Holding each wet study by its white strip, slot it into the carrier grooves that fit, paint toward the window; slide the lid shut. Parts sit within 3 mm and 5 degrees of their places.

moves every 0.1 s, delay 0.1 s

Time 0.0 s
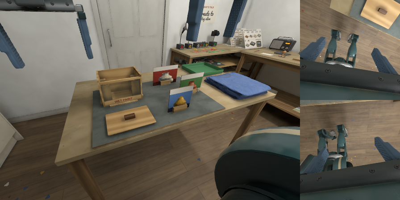C534 R532504320499600500586501550110e590477280 L454515312500600500587500550110e428475242 E469534

hold
R500498500 L500498500
R500493500e500493500 L500493500e500493500
R500485500e500484500 L500485500e500484500
R500479500e500479500 L500479500e500479500
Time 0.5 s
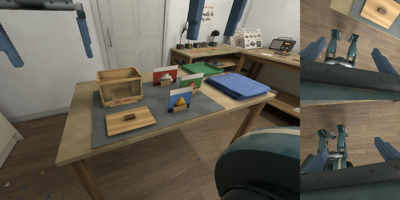C534 R532504320499600500586501550110e590477280 L454514312500600500587500550110e428475242 E469534

R500475500e499478500 L500475500e501479501
R500475500e498478500 L500475500e501479501
R500478500e499479500 L500478500e501479500
R500480500e500480500 L500480500e500479500
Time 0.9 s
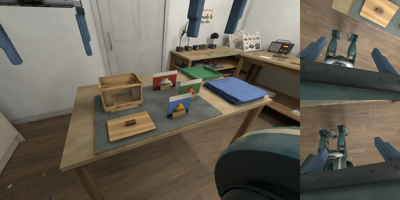C534 R532502320499600500586501550110e589477280 L454513312500600500587500550110e429475243 E469534

R500480500e500480500 L500480500e500480500
R500479500e500479500 L500479500e500479500
R500480500e500480500 L500480500e500480500
R500481500e500480500 L500481500e500480500
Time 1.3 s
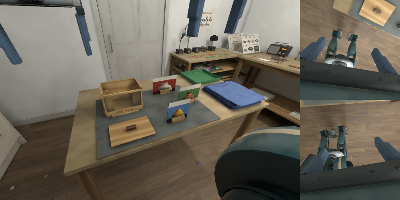C534 R532502320499600500586501550110e589477280 L453513312500600500587500550110e429474243 E469534

R500481500e501480500 L500481500e499480500
R500482500e501480500 L500482500e499479500
R500486500e503482500 L500486500e498480499
Le499488499
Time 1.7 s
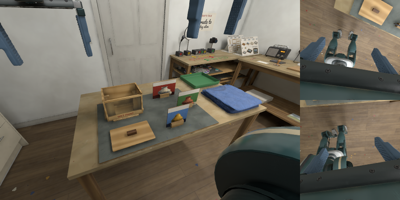C534 R532504320499600500586501550110e590477280 L454514312500600500587500550110e428475242 E469534

R500499500 L500499500
hold
hold
hold
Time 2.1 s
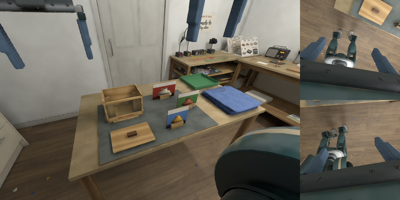C534 R532504320499600500586501550110e590477280 L454515312500600500587500550110e428474242 E469534

hold
B501499500
B502496499
B503493498
B505490498
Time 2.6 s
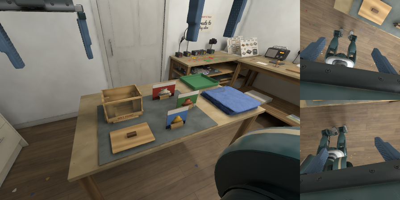C534 R532504320499600500586501550110e590477280 L454515312500600500587500550110e428474242 E469534

B506487497
B508484497
B509482496
B511479495
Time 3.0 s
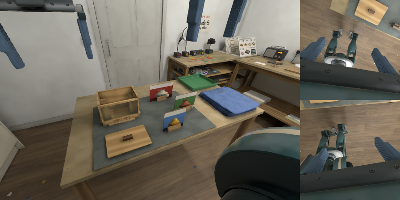C534 R532504320499600500586501550110e590477280 L454515312500600500587500550110e428474242 E469534

B512476494
B513473494
B514471494
B515469494
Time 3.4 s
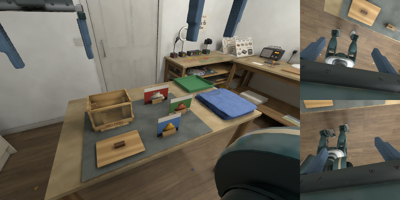C534 R532504320499600500586501550110e590477280 L454515312500600500587500550110e428474242 E469534

B515468493
B516466492
B518464492
B518464492
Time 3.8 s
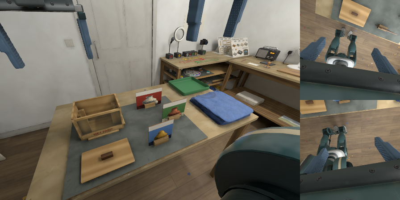C534 R532504320499600500586501550110e590477280 L454515312500600500587500550110e428474242 E469534

B518462492
B519461492
B519461492
B519461491
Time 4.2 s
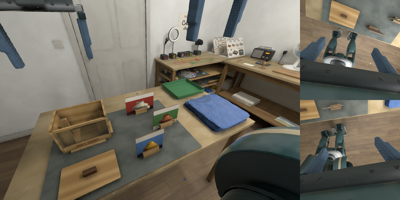C534 R532504320499600500586501550110e590477280 L454515312500600500587500550110e428474242 E469534

B519460491
B519460491
B519462492
B519462492
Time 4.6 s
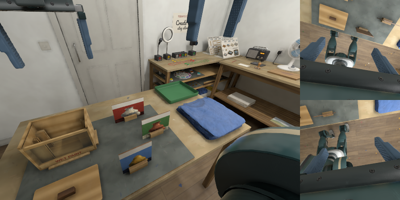C534 R532504320499600500586501550110e590477280 L454515312500600500587500550110e428474242 E469534

B518463492
B517464492
B517466492
B516468492
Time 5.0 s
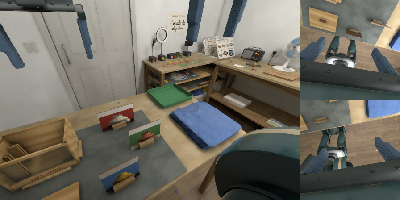C534 R532504320499600500586501550110e590477280 L454515312500600500587500550110e428474242 E469534

B515469493
B514470494
B513473494
B512475494
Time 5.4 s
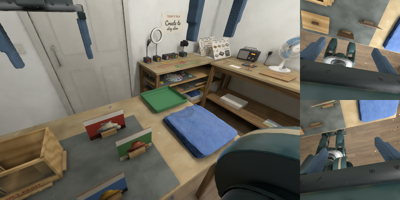C534 R532504320499600500586501550110e590477280 L454515312500600500587500550110e428474242 E469534

B511478495
B510480496
B508484497
B507487497
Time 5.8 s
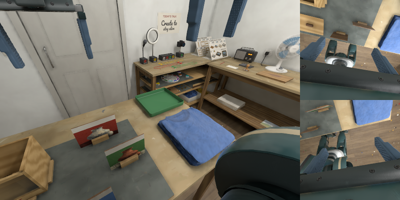C534 R532504320499600500586501550110e590477279 L454515312500600500587500550110e428474242 E469534

B505489497
B504492498
B502495499
hold
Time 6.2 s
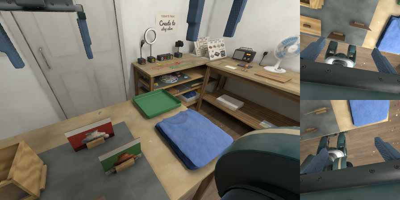C534 R532504320499600500586501550110e590477280 L454515312500600500587500550110e428474242 E469534

hold
hold
hold
hold
E503501
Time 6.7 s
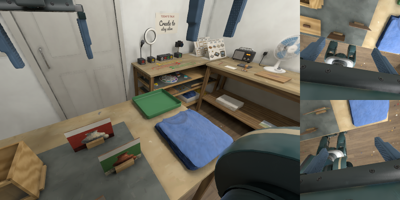C534 R532504320499600500586501550110e590477280 L454515312500600500587500550110e428474242 E469534

E521505
E551512
E585520
E611527
